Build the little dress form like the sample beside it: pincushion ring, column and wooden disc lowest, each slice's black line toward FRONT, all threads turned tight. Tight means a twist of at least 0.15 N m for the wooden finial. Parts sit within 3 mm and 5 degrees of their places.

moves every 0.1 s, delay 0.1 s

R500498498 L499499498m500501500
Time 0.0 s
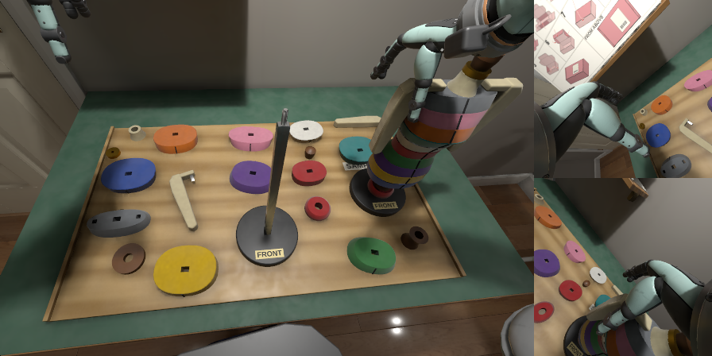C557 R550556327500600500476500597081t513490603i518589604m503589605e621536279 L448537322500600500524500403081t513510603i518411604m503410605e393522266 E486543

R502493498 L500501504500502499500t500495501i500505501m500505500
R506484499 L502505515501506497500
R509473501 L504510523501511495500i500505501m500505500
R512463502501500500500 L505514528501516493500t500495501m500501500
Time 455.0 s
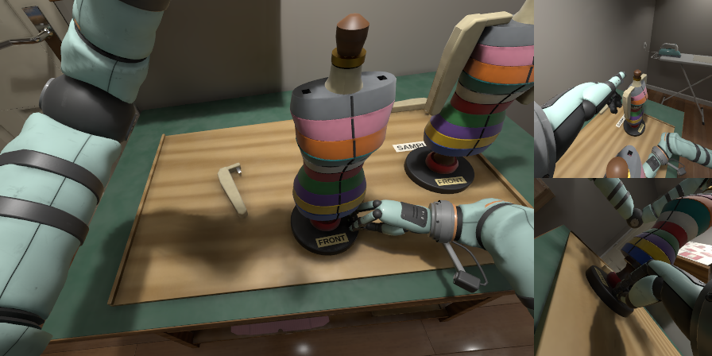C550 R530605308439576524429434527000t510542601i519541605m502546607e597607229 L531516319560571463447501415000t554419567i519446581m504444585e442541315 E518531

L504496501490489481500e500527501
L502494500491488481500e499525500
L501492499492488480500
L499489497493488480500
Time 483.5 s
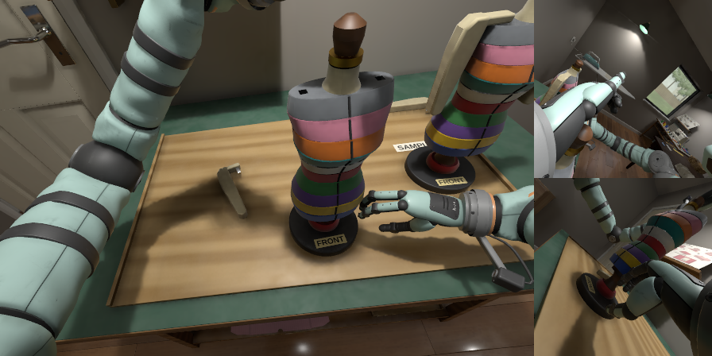C550 R536595305440577523428436527037t513514605i518564606m502563606e604602227 L520510302537500407407500463000t554419567i519446580m504444585e434562313 E518531

hold
hold
hold
hold
hold
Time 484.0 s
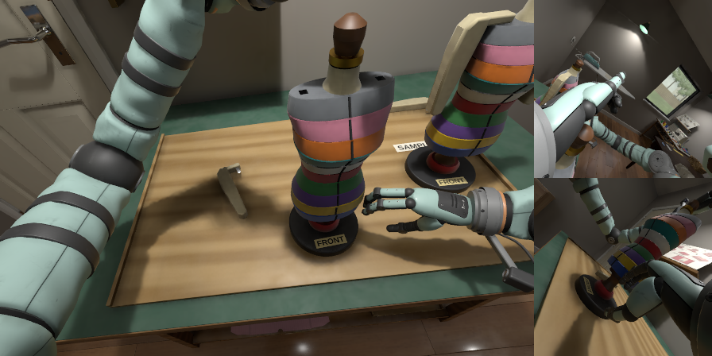C550 R538594304440577523428436527046t513510604i517569605m503568605e605600226 L520510303537500407407500463000t554419567i519446580m504444585e434563313 E518531

hold
R500501500
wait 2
R499499499
hold
Lt503503500i500498502
Lt515522511i500488511m500494505
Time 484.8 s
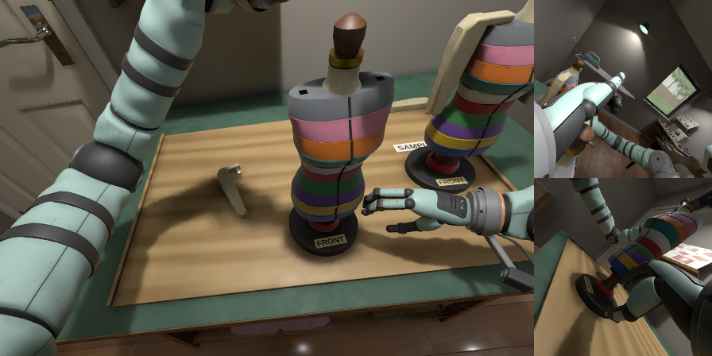C550 R538594304440577523428436527046t513510604i517569605m503568605e605601226 L520510303537500407407500463000t554419567i519446580m504444585e434563313 E518531

Lt512553525i499467516m500481509
Lt488579530i499454509m499458509
Lt451588514i499460498m499454501
Lt451564499
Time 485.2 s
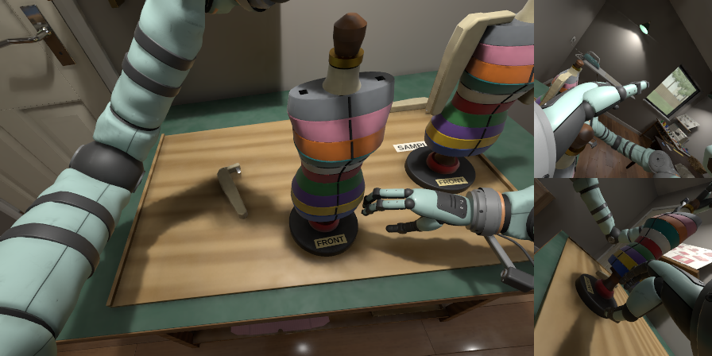C550 R538594304440577523428436527046t513510604i517569605m503568605e605601226 L520510303537500407407500463034t566466591i518415597m504424595e434563313 E518531

Lt466536489i500489495m500484494
Lt485514491
hold
Lt498502498m500499500
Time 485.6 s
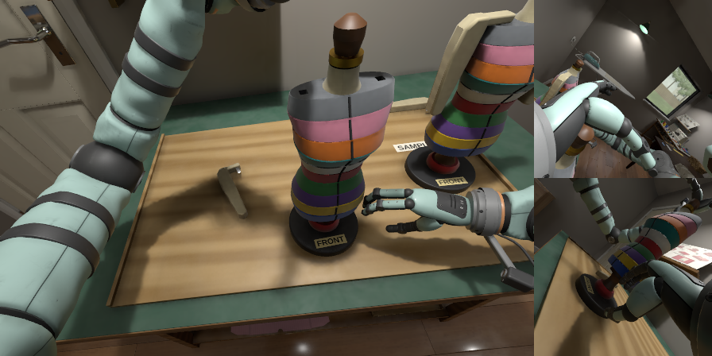C550 R538594304440577523428436527046t513510604i517569605m503568605e605601226 L520510303537500407407500463081t517529591i518390590m503390591e434563313 E518531

hold
R503494496 Lt498500499
R510487493500502499500 Lt498500499
R517478489499505498500
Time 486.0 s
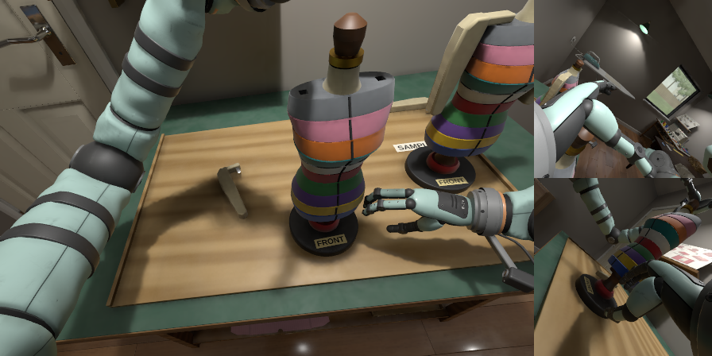C550 R538593304440577523428436527046t513510604i517569605m503568605e605600226 L520510303537500407407500463081t514531589i518389590m503389591e434563313 E518531

R523470485498509497500
R528464482498513496500
R531460480497516495500
R532458479496518494500
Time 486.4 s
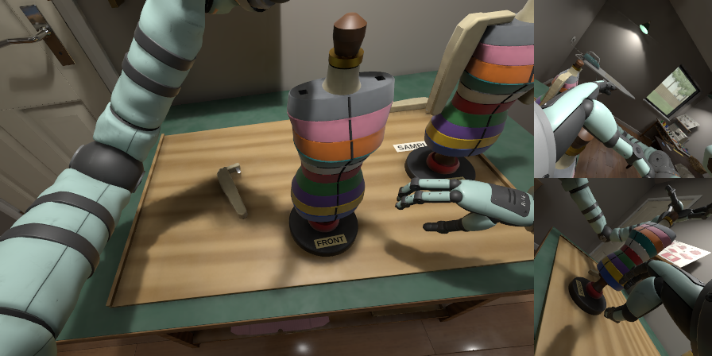C550 R549582298447580529430440538046t513510604i517569605m503568605e615591218 L520510303537500407407500463081t512531589i518389590m503389591e434563313 E518531

R532457479496520493500e525451468
R532457479495521494500e519447467
R532458479494522495500e513443465
R532458480494523495500e507448466
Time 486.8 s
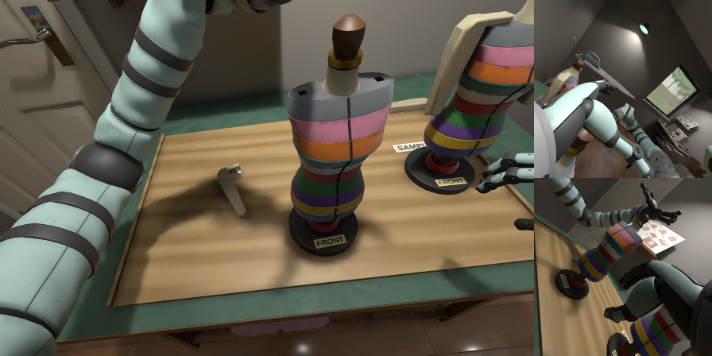C550 R564564289466586537440450562046t513510604i517569605m503568605e627569203 L520510303537500407407500463081t512531589i518389590m503389591e434563313 E518531

R531458480493523495500e501456474
R532458480492523495500e499463480 L499499499
R534457480492523496500
R534458480492523497500
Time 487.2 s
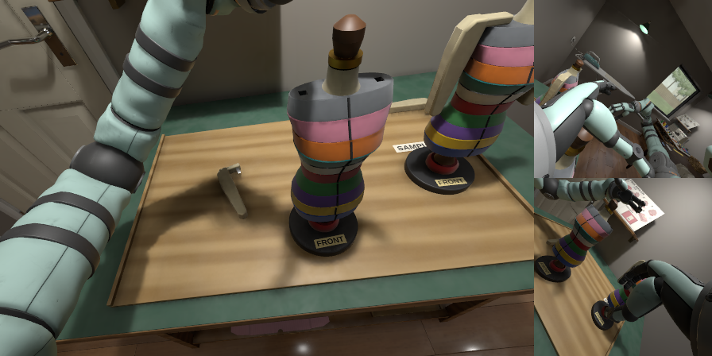C550 R578546281485592536462461584046t513510604i517569605m503568605e628549191 L520510303537500407407500463081t512531589i518389590m503389591e434563313 E518531

R534458480492523498500
R534459480492523498500
R533461481492522499500
R529465483492520500500
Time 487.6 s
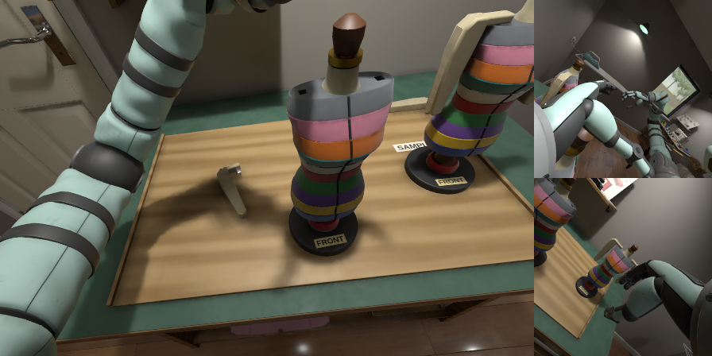C550 R594528272499596527492473596046t513510604i517569605m503568605e626537187 L520510303537500407407500463081t512531589i518389590m503389591e434563313 E518531

R523471486494517500500
R517479490495513500500
R513485492496509500500
R508491495498505500500
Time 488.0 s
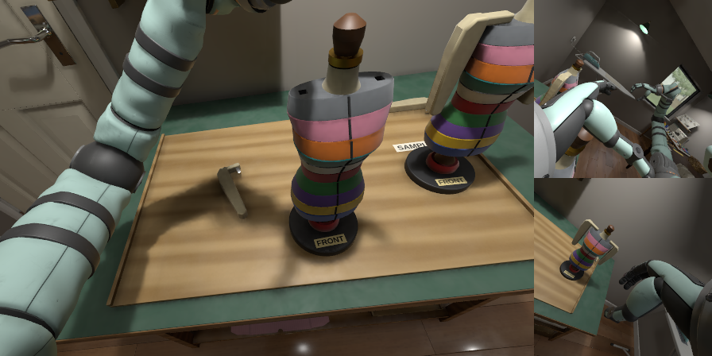C550 R604516266504598518517482597046t513510604i517569605m503568605e623527188 L520510303537500407407500463081t512531589i518389590m503389591e434563313 E518531

hold
hold
hold
hold
hold
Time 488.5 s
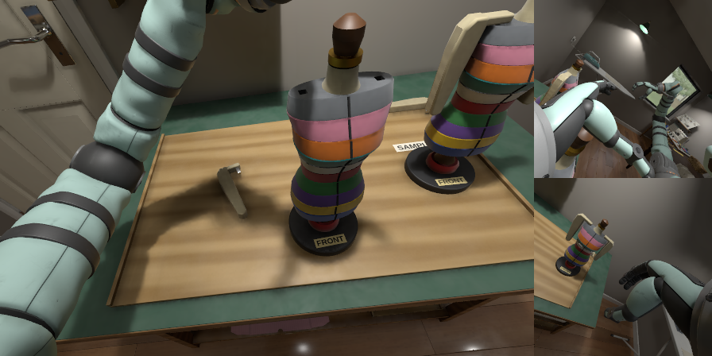C550 R606514265505599516521483596046t513510604i517569605m503568605e623526188 L520510303537500407407500463081t512531589i518389590m503389591e434563313 E518531

hold
R498497498
hold
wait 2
R499495498 L498495498
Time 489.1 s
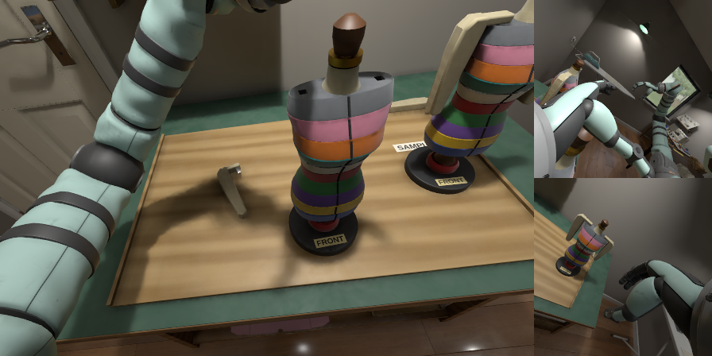C550 R606514265505599516521483596046t513510604i517569605m503568605e623526188 L520510303537500407407500463081t512531589i518389590m503389591e434563313 E518531

R498486496501500499500e498487496 L498486496e500487496
R497477496e497475491 L498477495501500499500e500476492
R497472495e495467489 L497471495e501470490
R498474496e494467489 L498474498e502473491
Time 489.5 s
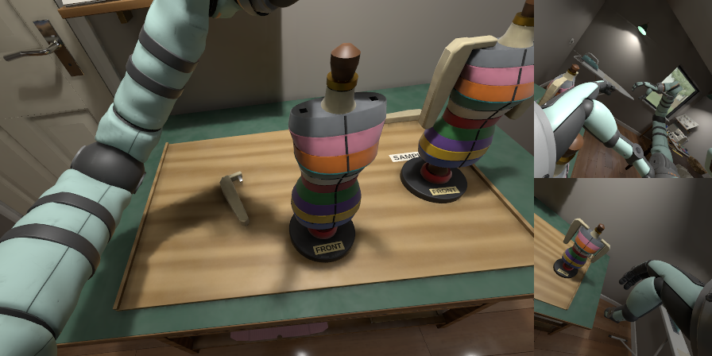C548 R607514267506598517521482596046t513510604i517569605m503568605e623527189 L521510305537501407407501463081t512531589i518389590m503389591e435564315 E518531

R499478500e494469490 L499479501e503476491
R500482503e495470490 L500483503e503479491
R500486503e495472490 L500487504e502481490
R500493502500500500500e497480492 L500494503499500501500e502488492
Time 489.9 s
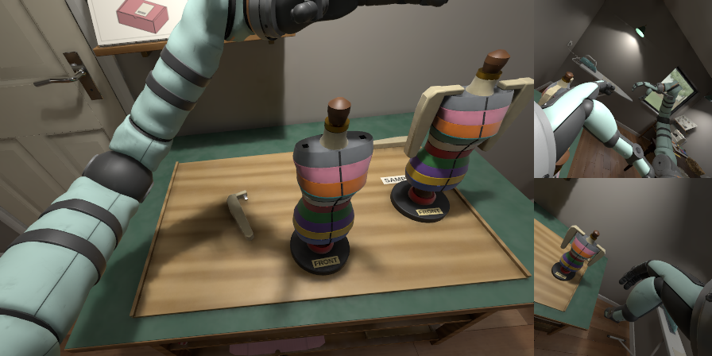C545 R610517274506598516522483596046t513510604i517569605m503568605e622526191 L523514313536500407407501464081t512531589i518389590m503389591e438565319 E518531

R499498501e499491497
R499500500e500499502
R500499500500500500500
hold
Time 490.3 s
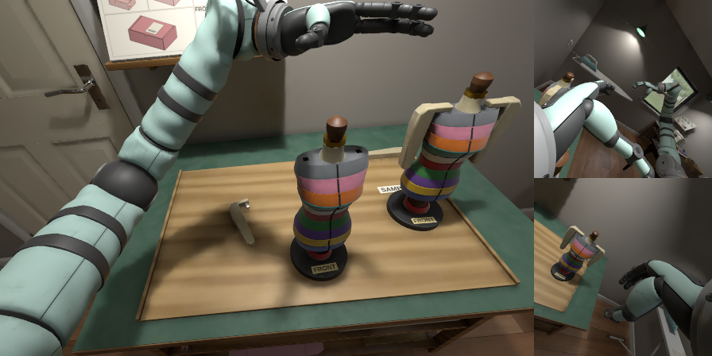C544 R611521277506599516522483596046t513510604i517569605m503568605e623525192 L525518316536500407407499464081t512531589i518389590m503389591e439567319 E518531

R498497498 L498497498t500500501i500502501
R497497497500500500500 L492499500t500494506i500508506m500506505
L484502505t500490509i500513509m500512509e498510498
L478507515504500501500t500489508i500512509m500512509e502511498
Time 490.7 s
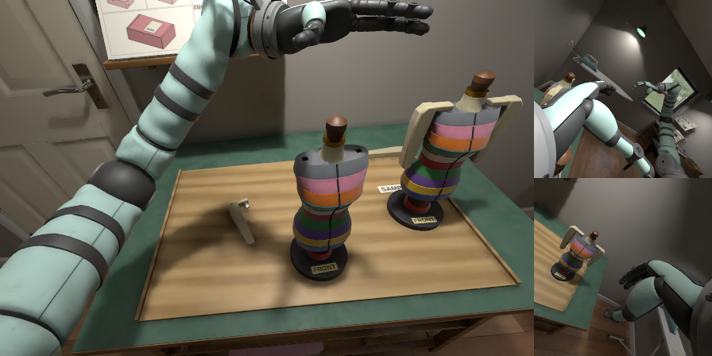C544 R611521277506599516522483596046t513510604i517569605m503568605e622525191 L524518316536500407407499464081t512530590i518392592m503390592e438567319 E518531

L476513527509500503500t500492505i500512507m500512508e503503499
L475518534514500505500t500495503i500511507m500512507e503494501
L475523536517499507500t500497502i500511505m500512504e499487502
L475528536519499507500t500496502i500510503m500512502e495484503
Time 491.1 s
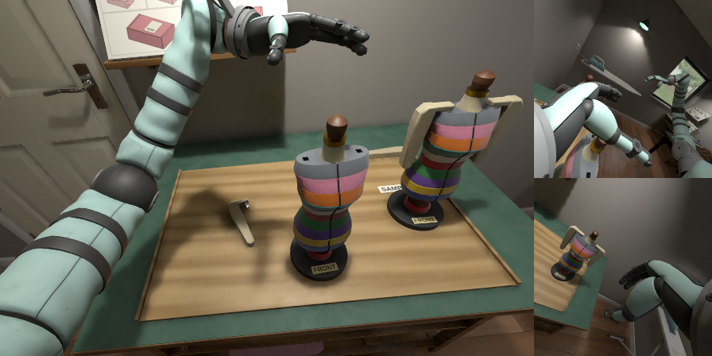C544 R611521277505599516522484596046t513510604i517569605m503568605e622525191 L513526329536516408407500463081t512518599i518409603m503408604e439568319 E518531

L474532534520500508500t500494503i500510501m500511500e494486502
L475536530520500508500t500492504i500510501m500512501e494491501
L476539526519499508500t500491503i500512500m500513500
L476542521519499508500t500489502i500511500m500511500
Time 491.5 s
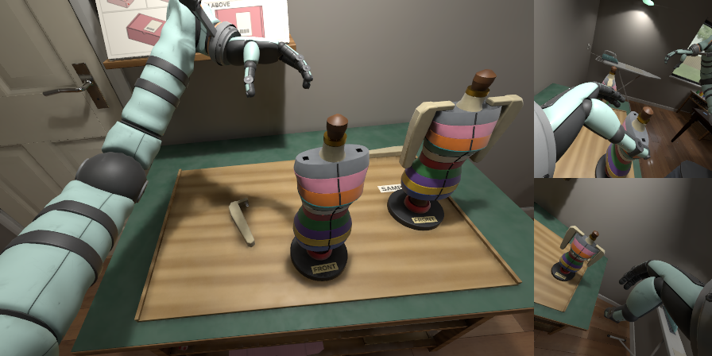C544 R611521277505599516522483596046t513510604i517569605m503568605e622525191 L502542344533545417407500463076t512511603i518422605m504423605e435563319 E518531

L476544516519499508500t500491501i500504500m500505500
L476545512518499507500t500489500i500503500m500503500
L477547508517499507500t500487500m500501500
L478548504517499507500t500495501i500505500m500503500e488530489
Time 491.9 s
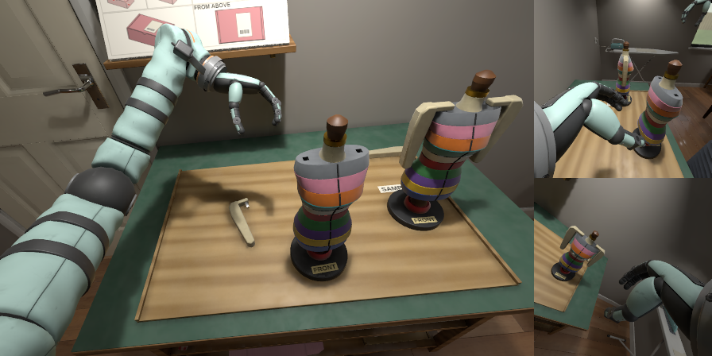C544 R611521277505599516522483596046t513510604i517569605m503568605e623525191 L492564352528569434408501461055t512498604i518430605m504431605e429569317 E518531

L478549501517500507500t501484500i500512499m500506499e488533486
L478549498516500507500t500497500i500499500m500499500e483532483
L479550494514499507500t501490499i500503500m500502500e483533480
L481548492513499506500t500503499i500494500m500497500
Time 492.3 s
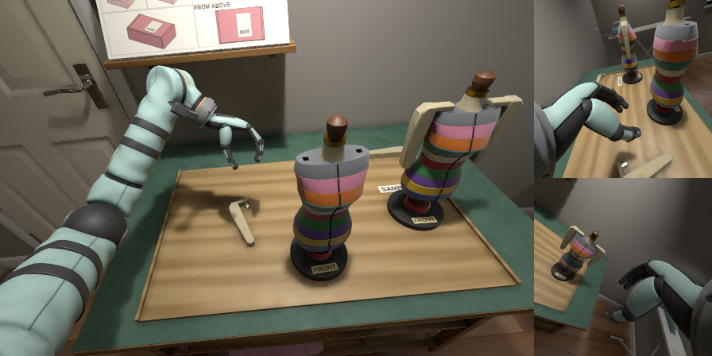C544 R611521277505599516522484596046t513510604i517569605m503568605e623525191 L482587353521586453408501460040t513487605i518436605m504433605e422583311 E518531

L483546491513500506500m500498500
L485541491509500504500i500496500
L489535492505500502500e499525481
L493527494e503519486
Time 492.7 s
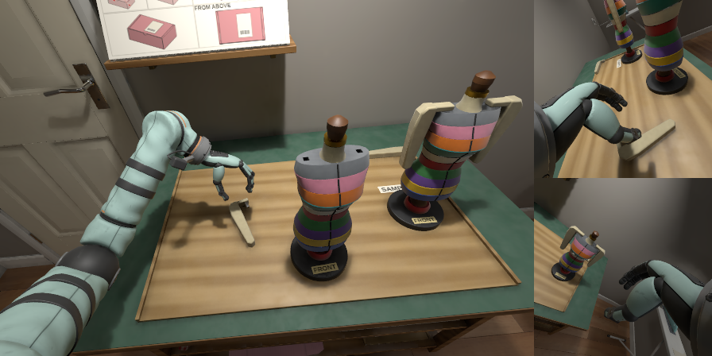C544 R611521277505599516522483596046t513510604i517569605m503568605e623525192 L476605351515593467409501460044t513489604i518432605m504432605e416597301 E518531

L497519497
L499510499
L500503499
hold
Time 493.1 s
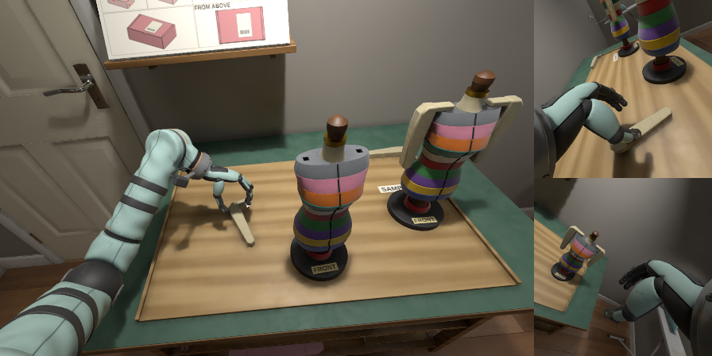C544 R611521277506599516522484596046t513510604i517569605m503568605e623525192 L474615350515594469408501460045t513489604i518432605m504431605e417603296 E518531

hold
L499498499
hold
L499498498
hold
L499498498
hold
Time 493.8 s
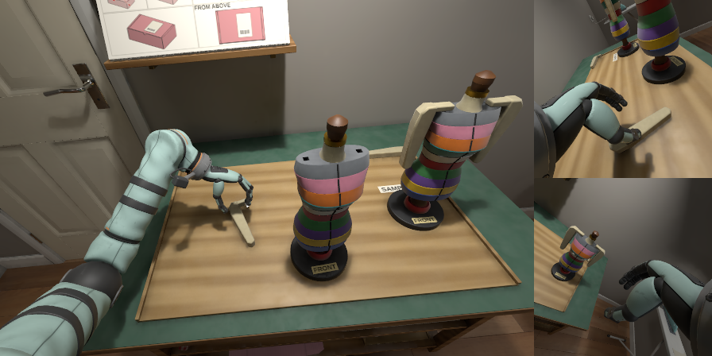C544 R611521277506599516522483596046t513510604i517569605m503568605e623525192 L474615349515594469408501460045t513489604i518432605m504431605e416603296 E518531

L499498499
hold
L500503500
L500513500500500501500
L499521500
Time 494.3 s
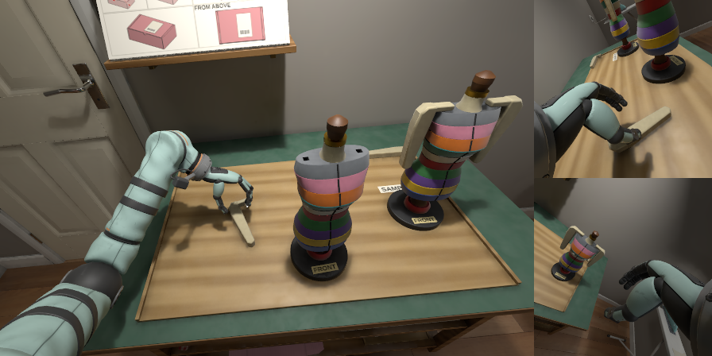C544 R611521277506599516522483596046t513510604i517569605m503568605e623525192 L474616349514594469408501460045t513489604i518432605m504431605e417604295 E518531

L499526500
L500525499e511512492
L500519499
L500511499
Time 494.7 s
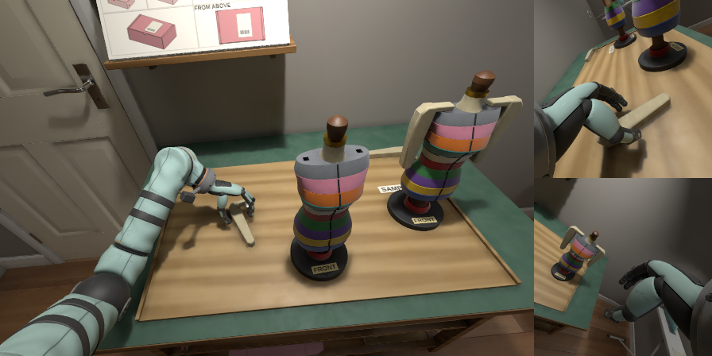C544 R611521277506599516522483596046t513510604i517569605m503568605e623525192 L474626350514594468408500460045t513489604i518432605m504431605e419608292 E518531

hold
hold
hold
L499500499501500501500t500495500i500505500m500505500
hold
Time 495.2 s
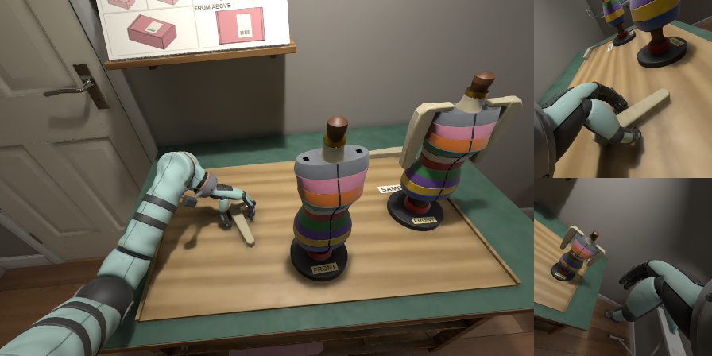C544 R611521277506599516522483596046t513510604i517569605m503568605e623525192 L474629350514594468408500460045t513489604i518432605m504431605e421610291 E518531

L499500499t500495500i500505500m500505500
Lt500496500i500505500m500505500
Li500505500m500504500
Lt500497500i500505500m500504500
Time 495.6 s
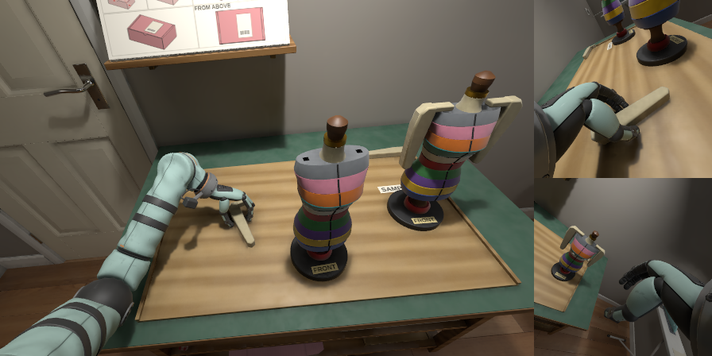C544 R611521277506599516522483596046t513510604i517569605m503568605e623525192 L474630349513594469408499460034t513484604i518438605m504437605e420610291 E518531

Lt500497500i500505500m500504500
Lt500497500i500505500m500504500
Lt500497500i500505500m500504500
Lt500501500i499500500m500505500
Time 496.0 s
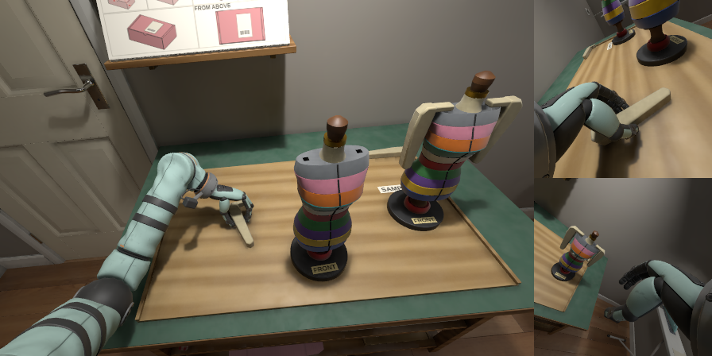C544 R611521277506599516522483596046t513510604i517569605m503568605e623525192 L474630349513594469408499460025t513481604i518444606m504443605e420610291 E518531

Lt500498500i500502499m500501500
Lt500491498i500506498m500501499
Lt501484496i500510497m500502498
Lt501483496i499510497m500504498
Li499511497m500505498
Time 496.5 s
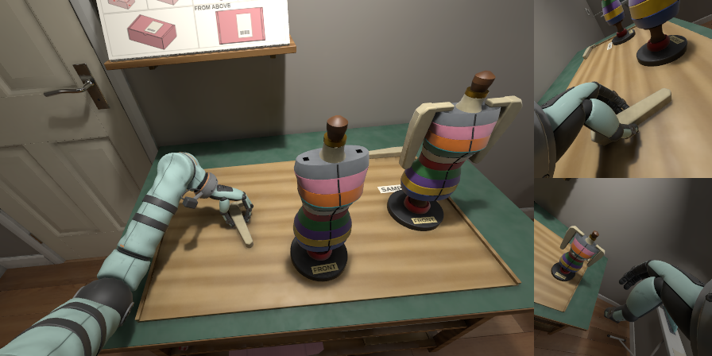C544 R611521277506599516522483596046t513510604i517569605m503568605e623525192 L474630349513594469408499460024t513481604i518445605m504444605e420610291 E518531

R499500498t500502500i500498500m500498500 L499496499
R497508497t500506500i500497500 L499487499
R495517496499500502500t500502500i500498500 L500476499501500500500
R495527500496498509500t500505500i500497500m500498500e508520505 L502466497505502504500
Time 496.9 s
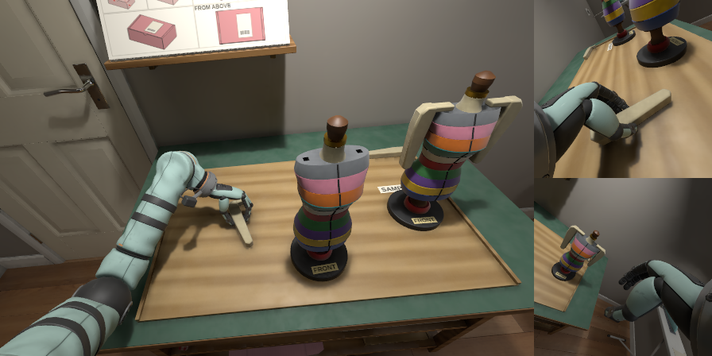C544 R610523277505599516522483596043t513512604i517567605m503567605e624527192 L473628349513594469408499460023t513480604i517445605m503444605e420609291 E518531

R495536506493496515500t500499500i501500500m500499500 L504460495510504508500
R493544509491495519500m500501500 L507455492515506511500e495482515
R491550509491496520500i500501500m500501500 L509453489518508512500e496478516
R490553507492498517500 L510453487519509512500e497474519
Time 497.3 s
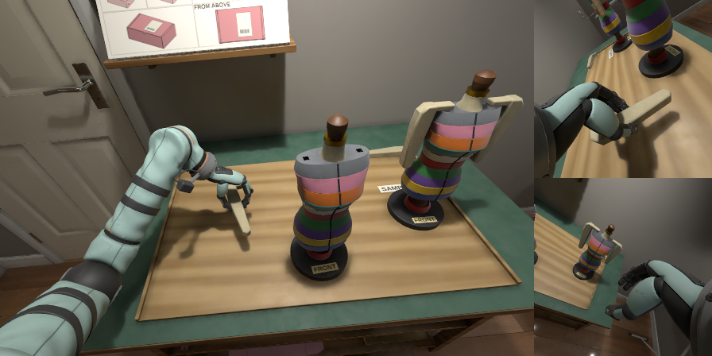C544 R607538279485599506519497598040t513513604i518566605m503566605e627536193 L475611348501599483407495465023t513480604i517445605m503444605e416602296 E518531

R488550506493498513500 L510453486519509512500e499471520
R478532511496498508500e501499507 L510454486519510512500e501469521
R469510517499499504500e500485516 L510456486518510511500e503468520
R465493518e503497530 L508461488517509509500
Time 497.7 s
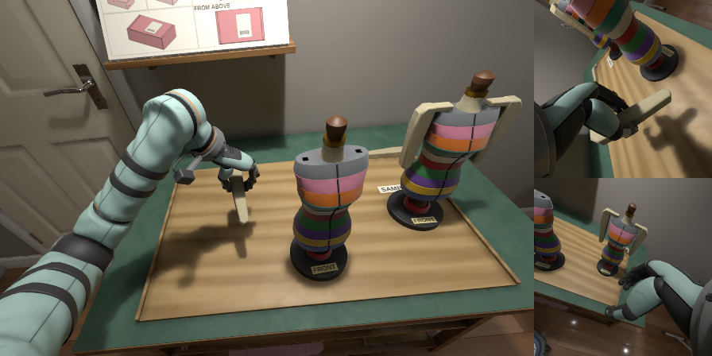C544 R600559284465594495515511598042t513512604i518567605m503567605e628542195 L479591343482597514404486475023t513480604i517445605m503444605e414590305 E518531

R465483518500499501500e505512544 L507466489515509507500
R463478520500498500500 L507467489515509507500
R459474522501498500500 L508462489517510508500
R456471523501498501500 L509459487519512508500
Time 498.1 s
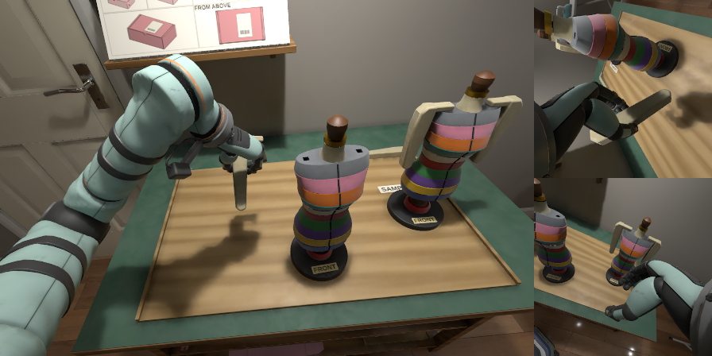C544 R585554292464593493513512598042t513512604i518567605m503567605e629542212 L483576339474587541404479484023t513480604i517445605m503444605e416577312 E518531

R455469524501498501500 L509458486520512507500e512473511
R455468524501498500500 L508458487520512507500e514476509
R456468524501498501500 L507460488519513506500e513478507
R456468524501498501500 L506463489517512505500
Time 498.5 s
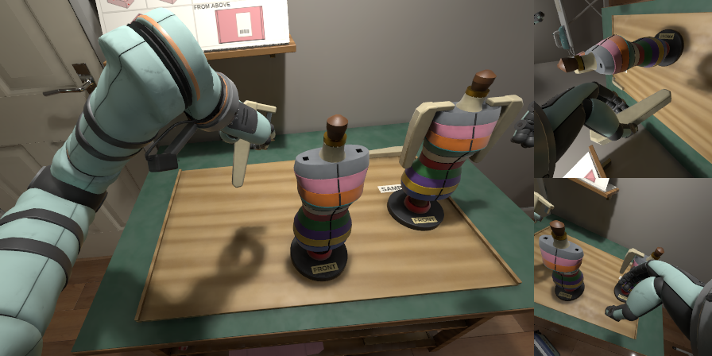C544 R566542303464593492510512599042t513512604i518567605m503567605e623537237 L487557335474567570405470493023t513480604i517445605m503444605e420562316 E518531

R457468524500498501500 L505467490514510504500e505478503
R457467524501498501500 L504472492511508503500e503481501
R457468524501498501500 L504479493508506502500e505492502
R457469524501498502500 L502485495506504501500
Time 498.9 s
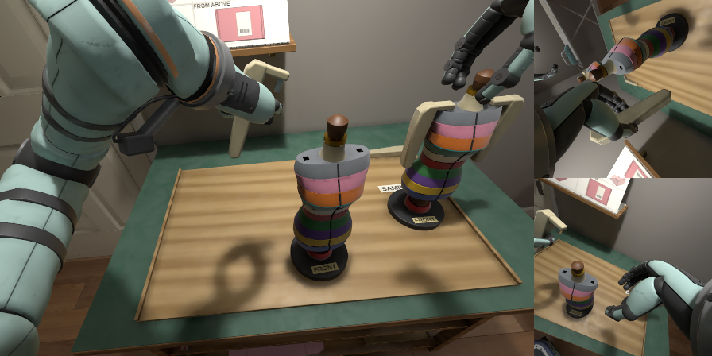C544 R547528314464593490507513599042t513512604i518567605m503567605e609527255 L490542331483548586407464501023t513480604i517445605m503444605e422552317 E518531

R457470524501498502500 L501492497
R457470524501498501500
R456472524501498501500e446485522
R454476523501498502500
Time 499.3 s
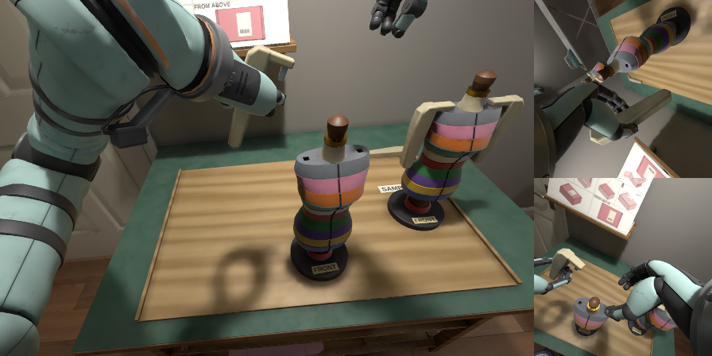C544 R530517324464592489504514599042t513512604i518567605m503567605e588516267 L491539331485544589407463502023t513480604i517445605m503444605e424550318 E518531

R454484521501497502500
R458494517
R467506510501498502500 Lt503485496m500505499
R478514504
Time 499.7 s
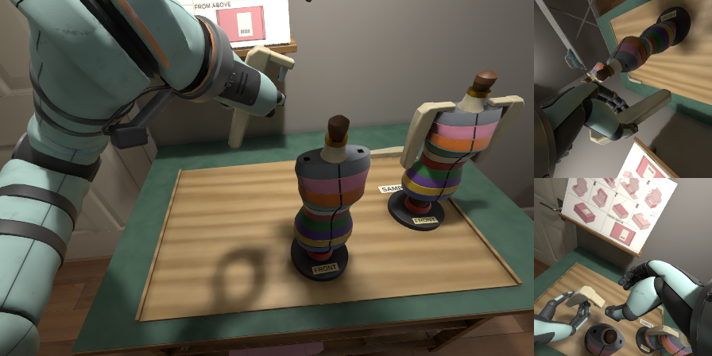C544 R508510335464592487500514599042t513512604i518567605m503567605e565511273 L491539331485544589407464502023t513480604i517445605m503444605e424550318 E518531

R488515500
R495511498
R499505498
hold
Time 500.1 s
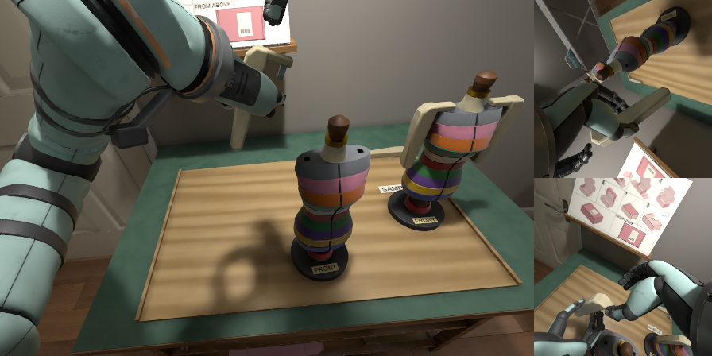C544 R501516336463592487498513599042t513512604i518567605m503567605e562514275 L491539331485544589407464502022t514480604i517445605m503445605e424550318 E518531

hold
hold
Lt500484496
hold
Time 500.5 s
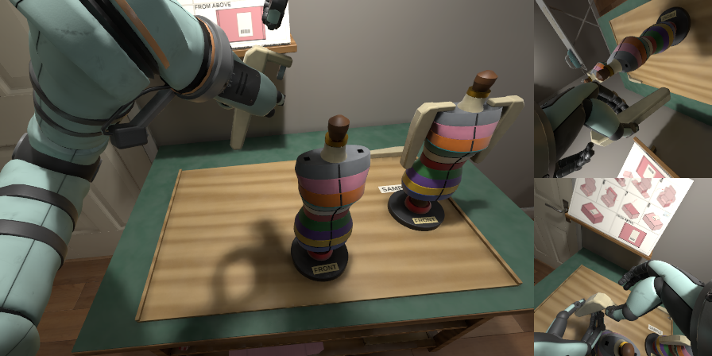C544 R500516336462592487498513599042t513512604i518567605m503567605e563515275 L491539331485544589407464502022t514480604i517445605m503445605e424550318 E518531

R502498498 L502499498
R503498498 L503498498
L502498498
hold
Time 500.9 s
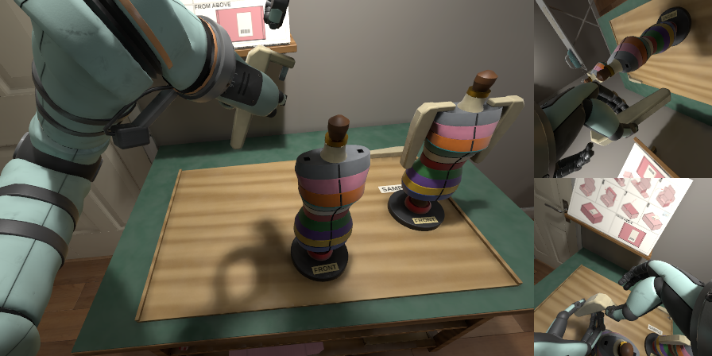C544 R501516336462592487498513599042t513512604i518567605m503567605e563515275 L491539330485544589407464502022t513480604i517445605m503444605e424550318 E518531

hold
hold
R496506496500499500500
R492514494501498499500
R491517494501498499500
